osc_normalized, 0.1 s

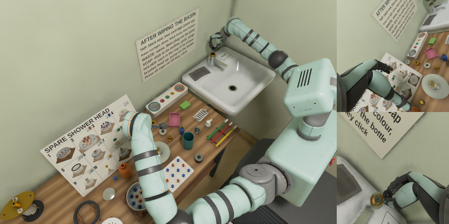R 733 -353 205, 0 -1 -100, 100 -1 0, 17, tips 12 23 104, 21 54 105, 6 52 105. L 520 382 314, 0 0 -100, -94 34 0, 81, tips 13 10 103, 18 -89 104, 3 -90 105. Base. Camera 135 566 968, 45 -39 -80, -69 -72 -4

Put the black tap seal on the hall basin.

[-0.003, -0.004, -0.054, 0.000, 0.000, 0.000, 0.94, 0.000, 0.000, 0.000, 0.000, 0.000, 0.000, 0.000, 0.000, 0.000, 0.000, 0.000, 0.000, 0.000, 0.000, 0.000, -1.00, 0.000, 0.000, 0.000, 0.000, 0.000, 0.000, 0.000, 0.000, 0.000, 0.000, 0.000, 0.000]
